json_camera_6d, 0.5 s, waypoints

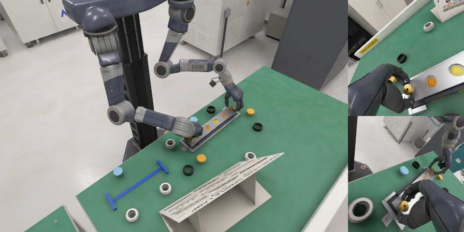R 76 108 1083, 3 70 72, 46 -64 61, 35, tips 15 22 125, 24 71 125, 7 72 126, -10 40 66, -22 39 59. L 313 -48 1225, 2 70 72, -76 -45 47, 35, tips 15 -22 125, 24 -72 125, 6 -72 125, -10 -40 66, -22 -39 60. Base. Camera 906, -3 -69 -72
{"right": {"position": [0.076, 0.108, 1.083], "rotation": [-0.886, -0.313, 0.342, 0.462, -0.645, 0.608], "gripper": 0.035, "thumb": [0.015, 0.022, 0.125], "index": [0.024, 0.071, 0.125], "middle": [0.007, 0.072, 0.126], "ring": [-0.010, 0.040, 0.066], "little": [-0.022, 0.039, 0.059]}, "left": {"position": [0.313, -0.048, 1.225], "rotation": [-0.653, 0.554, -0.517, -0.757, -0.455, 0.468], "gripper": 0.035, "thumb": [0.015, -0.022, 0.125], "index": [0.024, -0.072, 0.125], "middle": [0.006, -0.072, 0.125], "ring": [-0.010, -0.040, 0.066], "little": [-0.022, -0.039, 0.060]}, "base": [0.000, 0.000, 0.000]}

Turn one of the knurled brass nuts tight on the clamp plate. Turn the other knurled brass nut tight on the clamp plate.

{"right": {"position": [0.077, 0.110, 1.082], "rotation": [-0.923, 0.296, -0.244, -0.383, -0.658, 0.648], "gripper": 0.033, "thumb": [0.015, 0.024, 0.125], "index": [0.024, 0.071, 0.125], "middle": [0.007, 0.071, 0.126], "ring": [-0.010, 0.040, 0.066], "little": [-0.021, 0.039, 0.059]}, "left": {"position": [0.311, -0.047, 1.225], "rotation": [0.164, 0.711, -0.684, -0.986, 0.134, -0.097], "gripper": 0.035, "thumb": [0.015, -0.023, 0.125], "index": [0.024, -0.071, 0.125], "middle": [0.006, -0.072, 0.125], "ring": [-0.010, -0.041, 0.066], "little": [-0.021, -0.039, 0.059]}, "base": [0.000, 0.000, 0.000]}
